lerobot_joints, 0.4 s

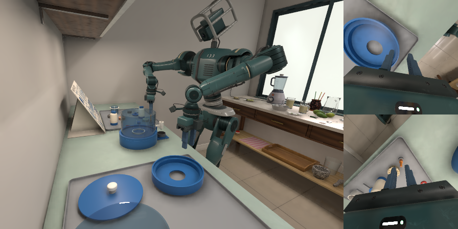R joints 75 59 -99 124 -109 76 -77, 345 -224 92, 0 0 -100, 58 82 0, 23. L joints 99 51 -124 94 -85 63 -42, 476 300 102, 0 -1 -100, -99 -14 0, 36. Torso joints 429. Base. Camera 920 743 407, -59 -75 -28, -79 60 6
{"right_j1.pos": 75.3, "right_j2.pos": 59.4, "right_j3.pos": -99.3, "right_j4.pos": 124.3, "right_j5.pos": -108.8, "right_j6.pos": 76.3, "right_j7.pos": -77.0, "right_grip.pos": 21, "left_j1.pos": 98.9, "left_j2.pos": 50.7, "left_j3.pos": -123.8, "left_j4.pos": 93.6, "left_j5.pos": -85.3, "left_j6.pos": 62.6, "left_j7.pos": -41.8, "left_grip.pos": 33, "t1.pos": 429.4, "forward.pos": 0.0, "left.pos": 0.0, "turn_left.pos": 0.0}

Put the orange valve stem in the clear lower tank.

{"right_j1.pos": 75.3, "right_j2.pos": 59.4, "right_j3.pos": -99.3, "right_j4.pos": 124.3, "right_j5.pos": -108.8, "right_j6.pos": 76.3, "right_j7.pos": -77.0, "right_grip.pos": 21, "left_j1.pos": 96.3, "left_j2.pos": 54.3, "left_j3.pos": -123.5, "left_j4.pos": 90.1, "left_j5.pos": -86.1, "left_j6.pos": 61.6, "left_j7.pos": -51.5, "left_grip.pos": 33, "t1.pos": 429.4, "forward.pos": 0.0, "left.pos": 0.0, "turn_left.pos": 0.0}
